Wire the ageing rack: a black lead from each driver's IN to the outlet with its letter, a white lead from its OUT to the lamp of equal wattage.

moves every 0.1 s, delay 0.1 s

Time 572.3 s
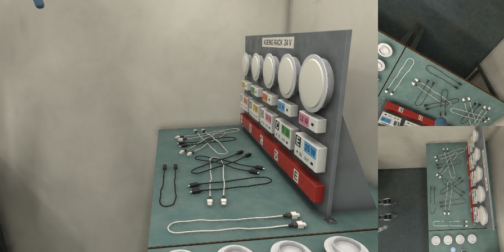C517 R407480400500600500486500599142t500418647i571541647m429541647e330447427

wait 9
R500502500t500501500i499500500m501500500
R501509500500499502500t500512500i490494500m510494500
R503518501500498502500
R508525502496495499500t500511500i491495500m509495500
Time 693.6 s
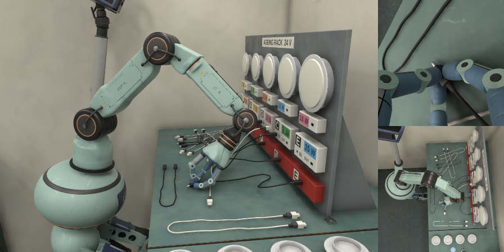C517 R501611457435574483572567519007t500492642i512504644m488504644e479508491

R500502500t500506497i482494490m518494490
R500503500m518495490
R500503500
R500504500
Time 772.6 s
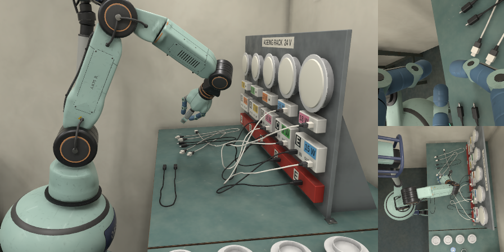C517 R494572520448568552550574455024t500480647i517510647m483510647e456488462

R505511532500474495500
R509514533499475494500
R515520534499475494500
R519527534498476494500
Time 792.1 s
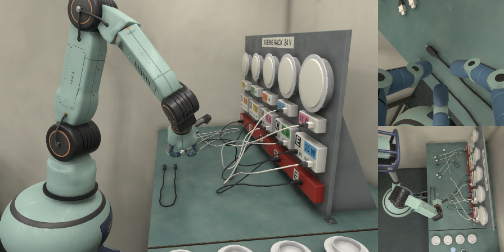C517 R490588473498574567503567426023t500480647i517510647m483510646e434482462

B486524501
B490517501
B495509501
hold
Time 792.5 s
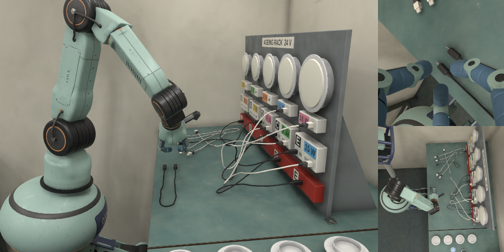C517 R484588483498574567503567426023t500480647i517510647m483510646e429482469

hold
hold
hold
hold
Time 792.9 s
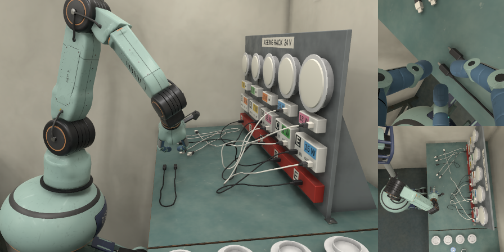C517 R484588483498574567503567426023t500480647i517510647m483510646e429482470

hold
R500509499501500501500
R500519498501501502500
R500526497499502500500
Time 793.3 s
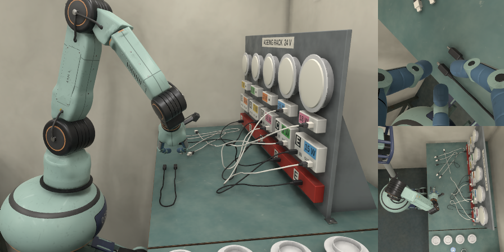C517 R484591483497574567502568426023t500480647i517510647m483510646e430482469

R499528498498501496500
R499523501499500498500
R500517503500499501500
R500510502
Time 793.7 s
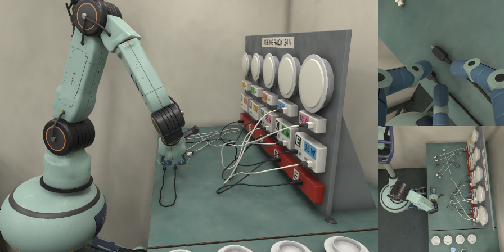C517 R484602482499575567502567426023t500480647i517510647m483510646e437485466

R500502500500500501500
hold
R500500500
R500501501
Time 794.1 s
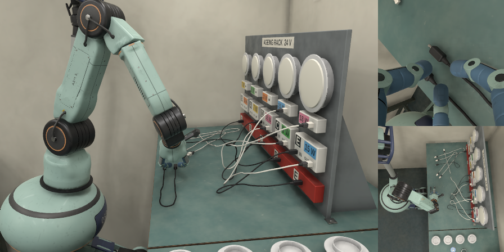C517 R484603483498574567502567426023t500480647i517510647m483510646e440486465

R500503506
R499506512
R499509515
R499510516500501500500
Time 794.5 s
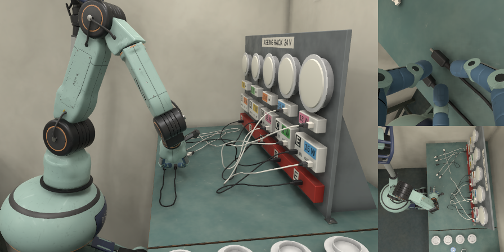C517 R483605486498574567502567426023t500480647i517510647m483510646e440486466

R500509516
R500507514
R500507509
R500506504
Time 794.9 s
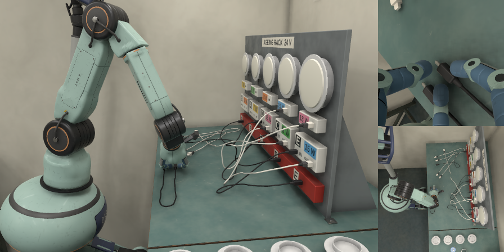C517 R483609493498575567501567425023t500480647i517510647m483510646e442487467

R500505501
R500504500
hold
R500503501
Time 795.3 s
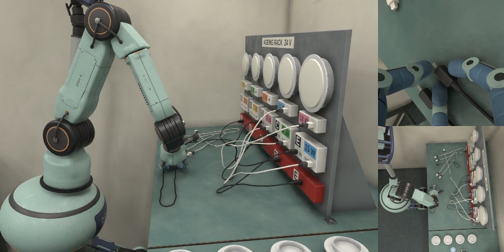C517 R483611493499575567501567425022t500480647i517508646m483508646e444488467

Rm499503501
Ri501504501m499504501
Rt500501500i500504501m500504501
R500501501t500505498i494500498m505500498
Rt500510496i488496495m511496495
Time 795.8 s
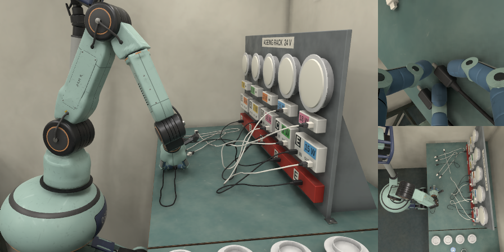C517 R483611493499575567501567425021t500481647i517507646m483507646e444488467

Rt500514493i483492491m517492491
R500502500m514493493
R500502500t500508496i485493491m516493492
R500502500i483494490m517494491
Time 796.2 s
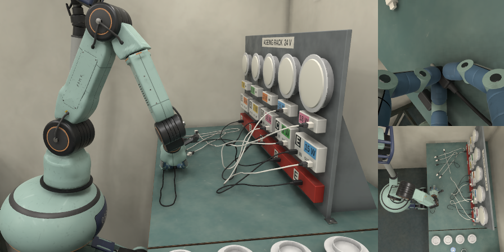C517 R483611493498574567501567426007t500491642i512504644m488504643e444488467

R500503500
R500504500
hold
hold
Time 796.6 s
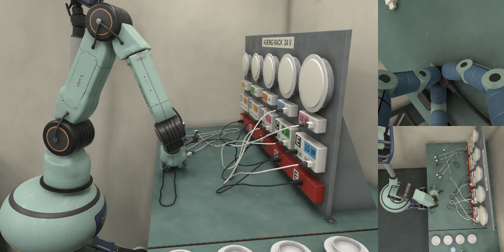C517 R483612493499574567501567426006t500491642i512503643m488503644e445489467

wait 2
Ri483496491m517496491
hold
R500501501
R500498501
R500493500i482496490m518496490
R500488499t500505498
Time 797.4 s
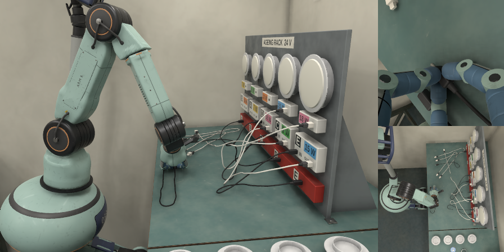C517 R483611493498574567501567426006t500492642i512503644m488504644e444488467

R500485498t500504498
R500484497
R500484496i481496489
R500485496m518496489
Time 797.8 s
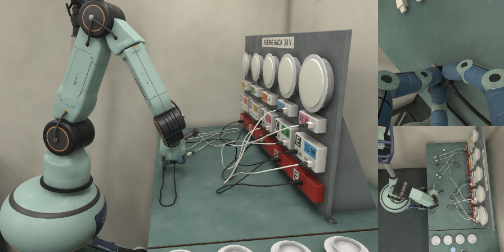C517 R483604492499575567501567425005t500492642i512504644m488504644e437485469

R500489497
Ri481496489m519496489
Rt500503498
hold
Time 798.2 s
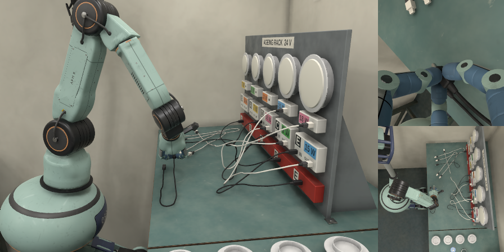C517 R483600491499575567501567425005t500493642i511504644m488504644e435484469

hold
R504492504499499496500i480497489
R509483509498498493500t500503499
R515479515496503491500
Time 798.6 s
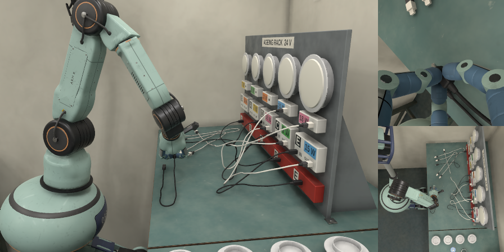C517 R484599492500575566503566425005t500492642i511504644m488504644e433483470

R522479522494511490500t500502499
R529483530495518491500m520496489
R534488536497524494500i480496488m520496488
R537495538499528497500
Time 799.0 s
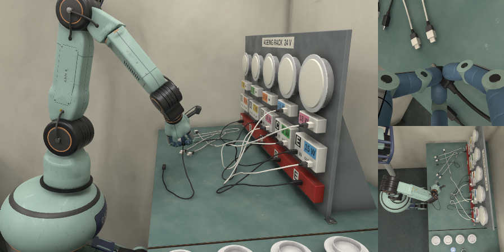C517 R494591502519578559501560420005t500492642i511504644m488504644e421480474

R538499539501529499500
R536503537503529500500
R535505535503528501500
R532507531503526502500t500501500m521496488
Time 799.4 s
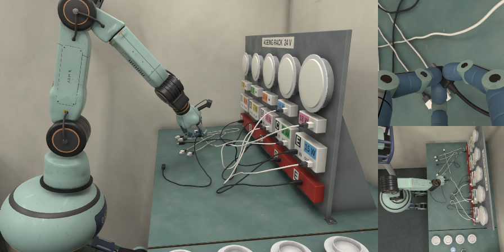C517 R510590519543578546469561427005t500492642i511504644m488504644e422480474

R531506528503524501500i479496488
R531506527504524500500
R532506528505525499500
R535507529506526496500
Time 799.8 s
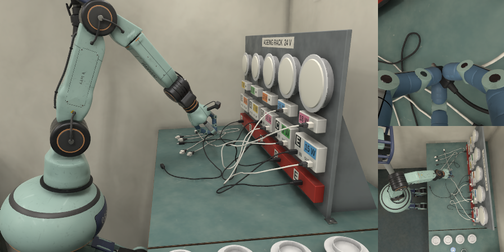C517 R523593531555577531443562446006t500492642i511504644m488504644e434484481

R539507529507527494500
R541507526507526494500i479497487
R541507523506523494500
R539506518505517495500t500501500m521497487
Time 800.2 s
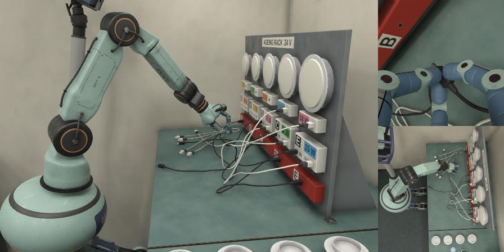C517 R540597543569572513432570477006t500492642i511504644m488504644e447492494

R535505512504510495500
R528502506503505496500
R520501503501503497500
R511500501
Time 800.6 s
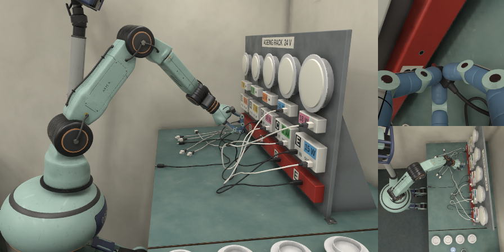C517 R554598550574567505434575494006t500492642i511504644m488505643e456501502

Rt501500500m522496487
hold
hold
R501501502501500498500
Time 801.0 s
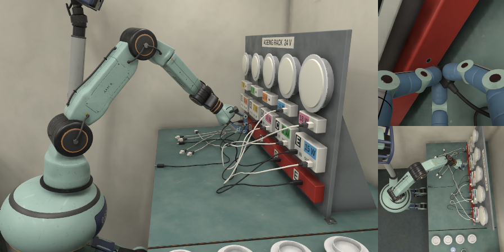C517 R557598550575566504435575495006t500492642i511504644m488505643e457503503

R503502503502501497500
R504501501
R505500500t500499500
R504500500i478497487m522497487
